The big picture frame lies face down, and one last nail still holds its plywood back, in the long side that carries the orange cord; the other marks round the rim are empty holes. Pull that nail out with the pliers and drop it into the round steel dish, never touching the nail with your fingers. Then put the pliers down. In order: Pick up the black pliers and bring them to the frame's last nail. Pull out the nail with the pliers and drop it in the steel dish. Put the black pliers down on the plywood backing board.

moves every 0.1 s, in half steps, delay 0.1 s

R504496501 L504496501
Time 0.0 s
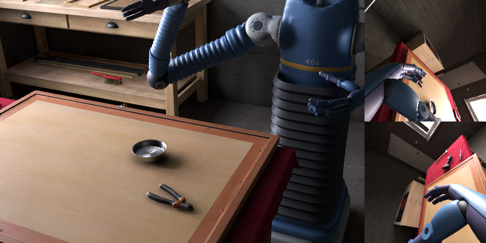C527 R458605679475489404410538519116t515473639i523611642m506611642r489611637e464711770 L595645573408488538539471587116t515527639i523389642m506389642r489389637e703749619

R504498493503498503500t500503501i500496500m500496500r500496500
R507502479509494504500t500506502i500493500m500493500r500493500
R510508459517488508500t500509502i500490500m500490500r500490500
R510514441522482512500t500510501i500490500m500489500r500489500
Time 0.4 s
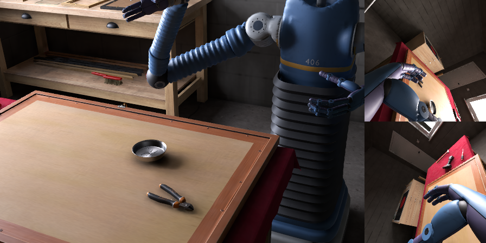C527 R459607674479494402408534518110t515479641i523604642m506604642r489605637e464709770 L595645573408488538539471587116t515527639i523389642m506389642r489389637e703749618

R510518433525478514500t500509503i500489500m500489500r500489500e491478512
R513520431525478514500t500509501i500489500m500489500r500489500e488472514
R513522431527478515500t500512501i500489500m500489500r500489500
R513522431527478515500t500513500i500489500m500489500r500489500
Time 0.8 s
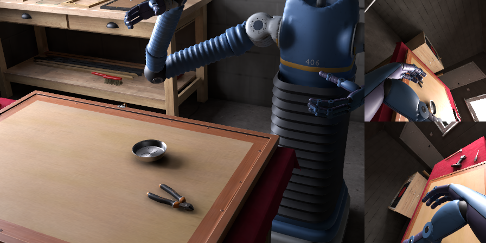C527 R461612661493509401403524510087t515490643i523591642m506592642r490592637e462705772 L595645573408488538539470587116t515527639i523389642m506389642r489389637e703749618

R513524431527478515500t500505499i500489500m500489500r500489500
R513526429527478515500t500503500i500489500m500489500r500489500
R513528429525478514500t500503498i500489500m500489500r500489500
R514530427525478514500t500507499i500495500m500495500r500495500
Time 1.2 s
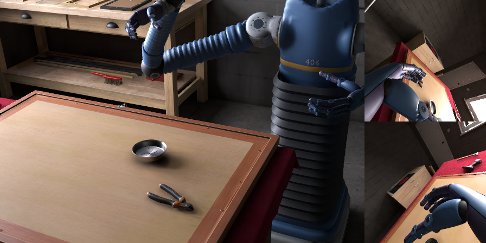C527 R464620644508531405401511496063t515498643i523576642m506576642r490576637e458696769 L595645573408488538539471587116t515527639i523389642m506389642r489389637e703749618

R514532425527480515500t500506500i500495500m500495500r500495500
R517534424527480515500t500507501r500498500
R517536424528478513500t500509501
R515538421526478513500t500505501
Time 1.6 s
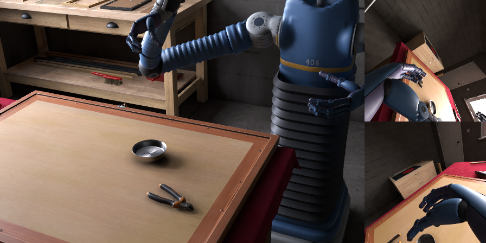C527 R467628631516549414401504484051t515505643i523571642m506571642r490572637e457693761 L595645573408488538539471587116t515527639i523389642m506389642r489389637e703749618

R516540419525478514500t500505500
R516542417525480514500i500499500m500499500
R517544416525480514500t500507501i500496499m500498499
R519548414527480515500t499500500i500500499m500501500e513494423
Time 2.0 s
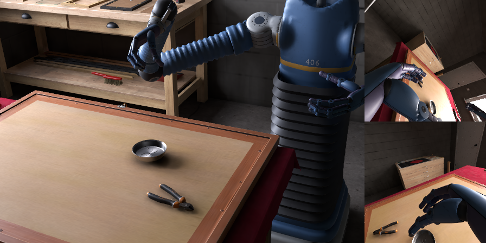C527 R470639614523566428405499469044t515512644i523570642m506570642r490572637e458691746 L595645573408488538539471587116t515527639i523389642m506389642r489389637e703749618

R520550412525480514500i500501500m500501500e515490423
R520550412525480514500
R518554412523480514500t500499500
R518554412523482514500
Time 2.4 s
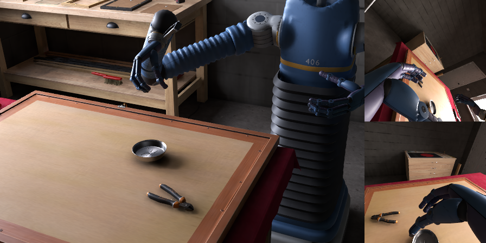C527 R473652596525581447411497454044t515511644i523571642m506571642r490572637e461689730 L595645573408488538539471587116t515527639i523389642m506389642r489389637e703749619

R519556414523482514500
R521558416522482512500
R520562418520484511500
R518564418519484513500
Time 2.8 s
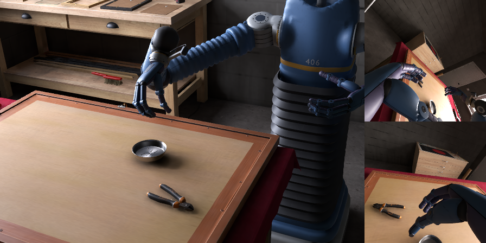C527 R477667576523592467419499441044t515511644i523571642m506571642r490572637e468688710 L595645573408488538539471587116t515527639i523389642m506389642r489389637e703749618

R518566420519484513500e534494430
R517566422518486511500e536492430
R519568424518486511500
R519568424518484511500
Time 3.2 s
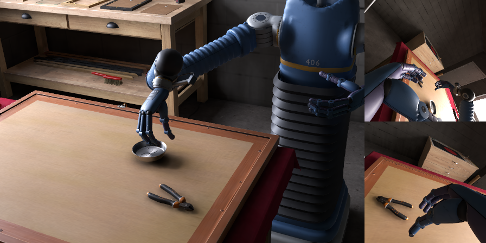C527 R480683560519597484427502432044t515511644i523571642m506571642r490572637e475686695 L595645573408488538539470587116t515527639i523389642m506389642r489389637e703749618

R516560434516486510500
R512546451512490509500
R507524473
R502508490501498502500
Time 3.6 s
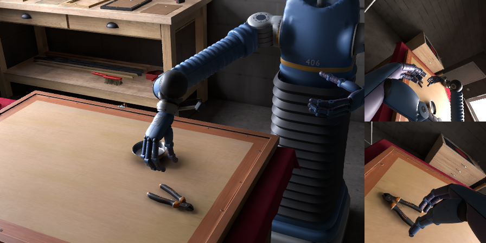C527 R482693549514599494432505427044t515511644i523571642m506571642r490572637e481685686 L595645573408488538539470587116t515527639i523389642m506389642r489389637e703749618

hold
L500498502
hold
hold
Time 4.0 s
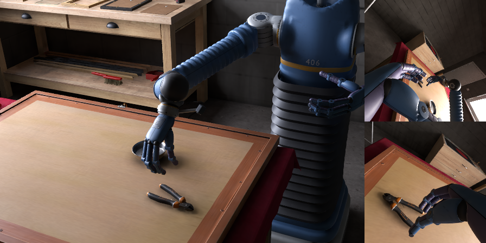C527 R482694549514599495432505426044t515511644i523571642m506571642r490572637e482685685 L595646573408488538539471587116t515527639i523389642m506389642r489389637e703749618

R501496502 L501496502
R501494502
R501492504
hold
hold
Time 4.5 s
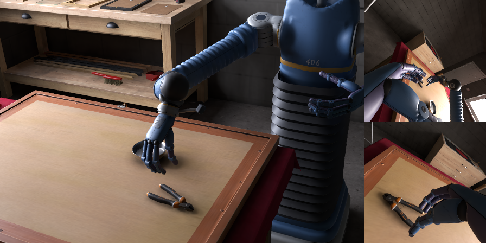C527 R482693549514599494432505427044t515511644i523571642m506571642r490572637e482685685 L595645573408488538539471587116t515527639i523389642m506389642r489389637e703749618

hold
Rt503500500i500492501m500511501r500491500
Rm500515503
Ri500491500m499515503r500491500
Ri500495499m499515502r500495500
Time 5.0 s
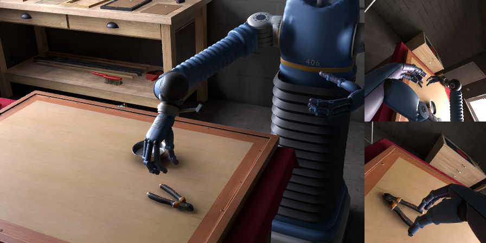C527 R482693549514599494432505427048t517511644i523563643m506585645r490563637e482685685 L595646573408488538539471587116t515527639i523389642m506389642r489389637e703749618

Rm499516501
Rm500516500r500499500
Rm500516499
Rm500516498
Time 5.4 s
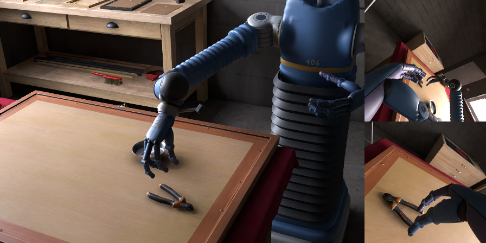C527 R482693549514599494432505427056t517511644i523560642m505605645r490561638e482685685 L595646573408488538539471587116t515527639i523389642m506389642r489389637e703749618

Rm500516497
Rm500516496
Rm500516496
Rm500516495
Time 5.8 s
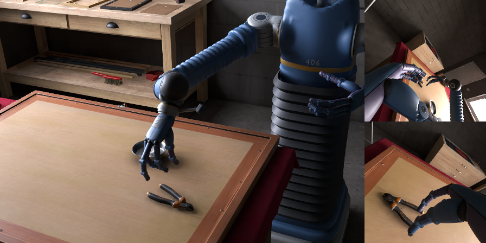C527 R482693549514599494432505427065t517511644i523560642m505623642r490561638e482685685 L595646573408488538539471587116t515527639i523389642m506389642r489389637e703749618

Rm500513496
Rm500510496
Rm500507498
R502496500m500506498
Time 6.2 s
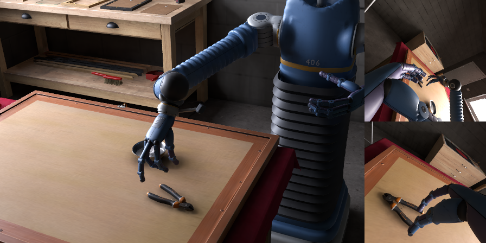C527 R482693549514599494432505427073t517511644i523560642m505639637r490561638e482685685 L595646573408488538539471587116t515527639i523389642m506389642r489389637e703749618

Rm500505499
Rm500505499
Rm500505499
Rm500505498
Rm500505498
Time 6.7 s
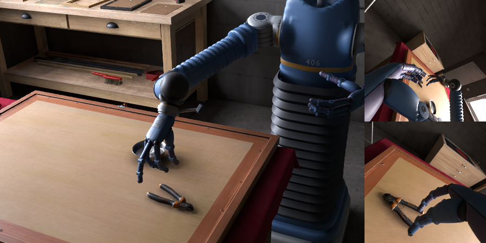C527 R482693549514599494432505427078t517511644i523560642m505648635r490561638e482685685 L595646573408488538539471587116t515527639i523389642m506389642r489389637e703749618

R502502499m500505498
R505512495
R506526491
R507540487500502500500
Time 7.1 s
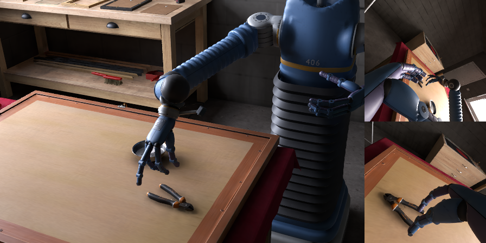C527 R483697547514599494432505427081t517511644i523560642m505654632r490561638e483686684 L595645573408488538539471587116t515527639i523389642m506389642r489389637e703749618

R505546487
R504546491e509518496
R502542499
R501534502
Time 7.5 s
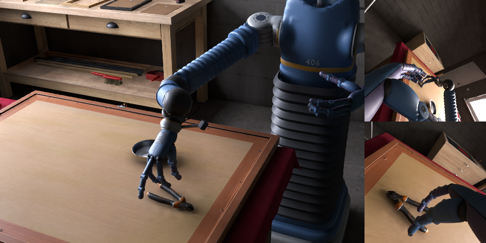C527 R483706545514599495432505427081t517511644i523560642m505654632r490561638e485689684 L595646573408488538539470587116t515527639i523389642m506389642r489389637e703749618

R500522502
R500512502
R501506502
hold
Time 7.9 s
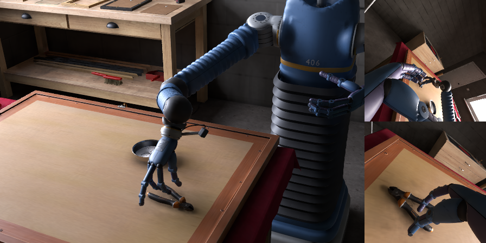C527 R483711545514599494432505427081t517511644i523560642m505654632r490561638e485692685 L596645573408488538539471587116t515527639i523389642m506389642r489389637e703749618

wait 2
R500498502
R500502502
R500504502
R500504502
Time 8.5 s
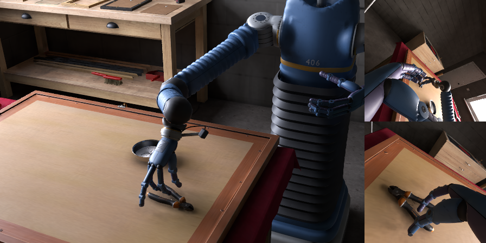C527 R483712545514599494432505427081t517511644i523560642m505654632r490561638e485693685 L595645573408488538539471587116t515527639i523389642m506389642r489389637e703749618

R500502502
R500502502
hold
R501500502
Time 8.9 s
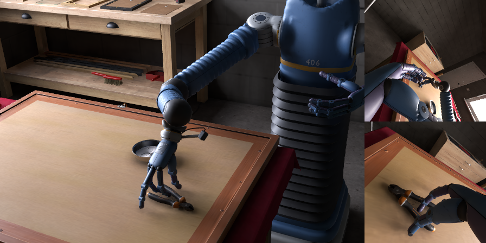C527 R483713545514599494432505427081t517511644i523560642m505654632r490561638e485694685 L595646573408488538539471587116t515527639i523389642m506389642r489389637e703749618

R501500502
hold
R500500500
hold
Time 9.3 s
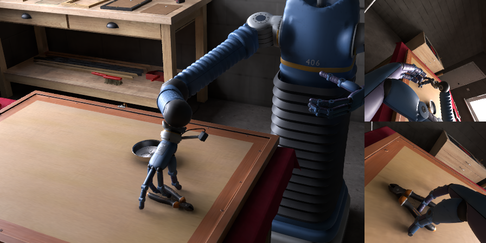C527 R483714545514599494432505427081t517511644i523560642m505654632r490561638e485694685 L595645573408488538539471587116t515527639i523389642m506389642r489389637e703749618

R501496502i500501501
Rt500501500i500502502
hold
hold
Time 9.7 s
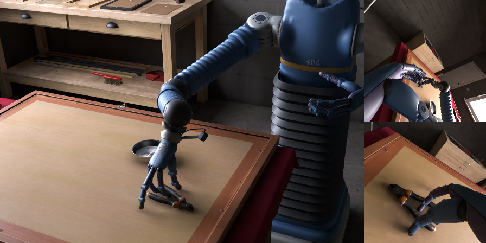C527 R483714545514599494432505427080t518512644i523559643m505654632r490561637e485694685 L596646573408488538539471587116t515527639i523389642m506389642r489389637e703749618

Ri501503501
Ri501503500
Rt497503500i501504499r500497500
Rt497521500i500502500r500492500
Rt499528500i500492500
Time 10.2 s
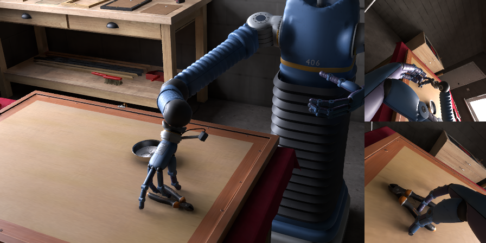C527 R483714545514599494432505427079t516514644i523561642m505654632r490559638e485694685 L595646573408488538539471587116t515527639i523389642m506389642r489389637e703749618

Rt500532499i499486495
Rt502533496
Rt502534495r500495498
Rt502534494r500492497
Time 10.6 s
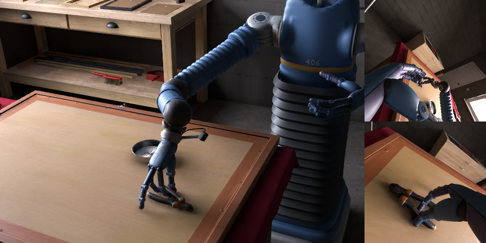C527 R483714545514599494432505427059t515533645i525560642m505654632r489557639e485694685 L596645573408488538539471587116t515527639i523389642m506389642r489389637e703749618

Rt502534493r500488495
Rr500487495
hold
hold
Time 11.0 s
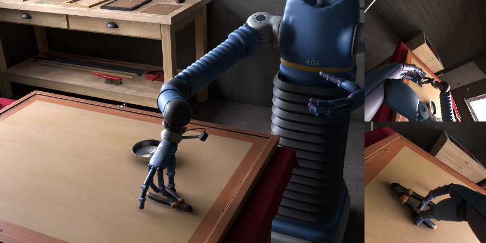C527 R483714545514599494432505427058t514535645i525561642m505654632r488557639e485694685 L596646573408488538539471587116t515527639i523389642m506389642r489389637e703749618

R500476502
R501454504498498500500
R502438515498484500500
R505440530500472502500
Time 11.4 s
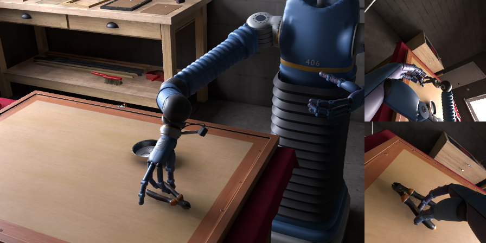C527 R483709546514599494433505426058t515535645i525562642m505654632r488556639e485692685 L595646573408488538539470587116t515527639i523389642m506389642r489389637e703749618

R507452539501464502500
R508466541501462502500
R506476541500462500500
R508480541500462500500
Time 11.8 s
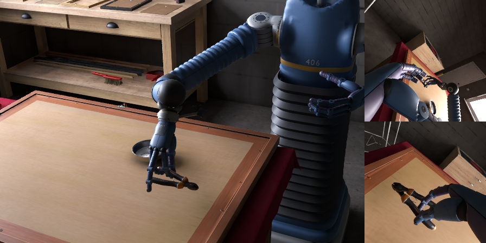C527 R484700554513599499455505411058t515535645i525562642m505654632r488556639e480690690 L596645573408488538539471587116t515527639i523389642m506389642r489389637e703749618

R507482547500462502500e478498532
R510482552500462502500
R508482558500464500500
R511486563502464500500
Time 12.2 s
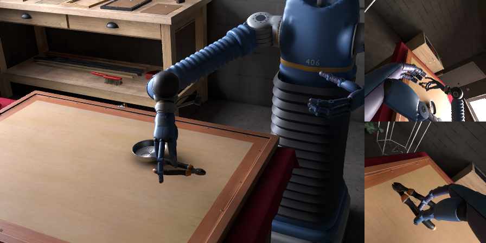C527 R486698564511599502481504402058t515535645i525562642m505654632r488556639e475690698 L595645573408488538539471587116t515527639i523389642m506389642r489389637e703749618

R511488564501462502500
R512492567500462502500
R512494567500462500500
R512496567500462500500
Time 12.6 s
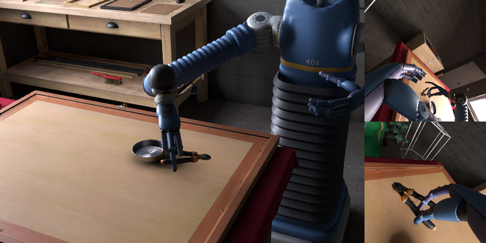C527 R488696577508600505508504400058t515535645i525562642m505654632r488556639e470692708 L595645573408488538539471587116t515527639i523389642m506389642r489389637e703749618

R511496564500462500500
R511496563500464500500
R511498563501464502500
R513500563501462502500
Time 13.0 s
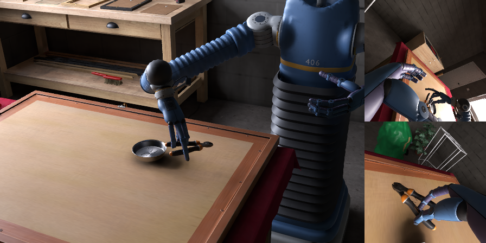C527 R490697591505600506535504406058t515535645i525562642m505654632r488556639e466694717 L595645573408488538539471587116t515527639i523389642m506389642r489389637e703749618

R511502563500462500500
R512506561500462500500e491510535
R511510556500462500500e492506531
R512508552500462500500
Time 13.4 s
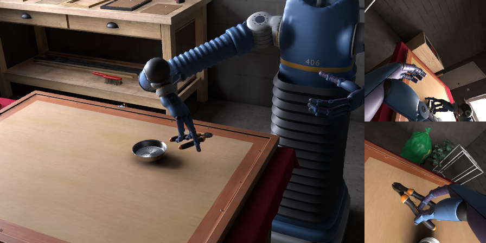C527 R492699605501600507563504422058t515535645i525562642m505654632r488556639e463695728 L595645573408488538539471587116t515527639i523389642m506389642r489389637e703749618

R510510550500464502500
R509512546500464502500
R510512542500462500500
R509514537500464500500
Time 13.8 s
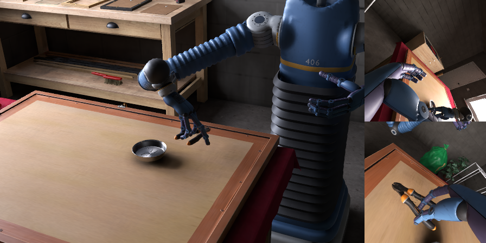C527 R494701614498600506579505439058t515535645i525562642m505654632r488556639e462697732 L595645573408488538539471587116t515527639i523389642m506389642r489389637e703749619

R507510529500470500500
R505504520500478500500
R503500511
hold
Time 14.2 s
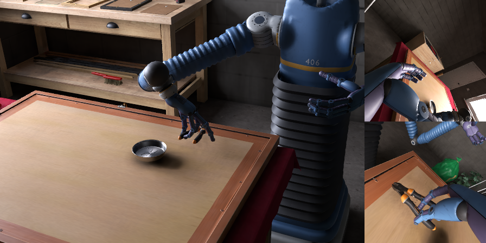C527 R494704619497600505590505456058t515535645i525562642m505654632r488556639e462698734 L595645573408488538539471587116t515527639i523389642m506389642r489389637e703749619

hold
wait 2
R506498510500498500500
R508502518498498501500
R510508527498498501500
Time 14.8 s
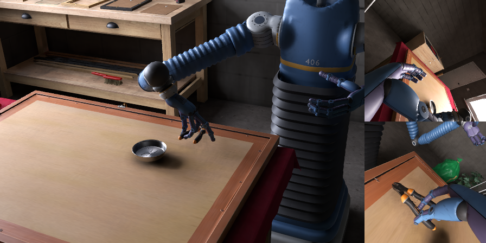C527 R495705620497600505590505456058t515535645i525562642m505654632r488556639e462698735 L595646573408488538539471587116t515527639i523389642m506389642r489389637e703749619

R511514531498498501500
R511518530498498501500
R511520521
R507512512
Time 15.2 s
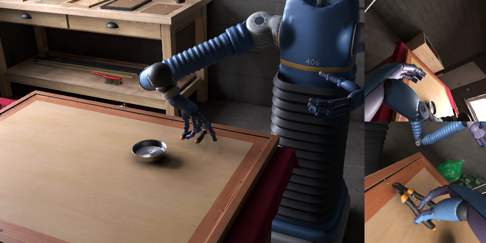C527 R497709626495600503590505458058t515535645i525562642m505654632r488556639e461700743 L595645573408488538539471587116t515527639i523389642m506389642r489389637e703749619

R505506505
hold
hold
hold
